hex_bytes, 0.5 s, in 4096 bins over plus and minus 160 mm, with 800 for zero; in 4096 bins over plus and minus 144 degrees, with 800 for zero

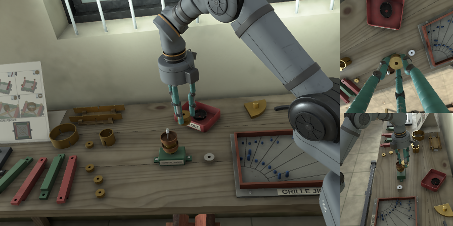R -45 644 835, 0 100 1, 98 0 22, 40. Camera 1626, -8 60 79, 99 13 0

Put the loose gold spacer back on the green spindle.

70D5547C18018027F5B89
